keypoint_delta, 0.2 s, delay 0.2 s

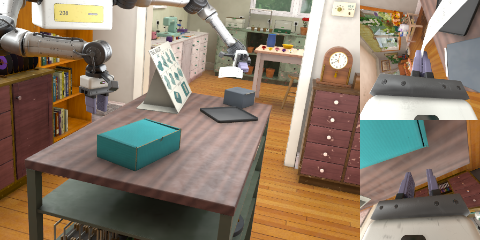R -233 364 1192, 0 100 0, -65 0 -76, 30. L 337 324 1886, 15 37 -92, -6 93 37, 0. Base. Camera 1371, 3 31 95, 100 -8 0

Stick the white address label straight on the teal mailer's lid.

R499500501501500499501501499 L500500500499496499499505503 B571414577
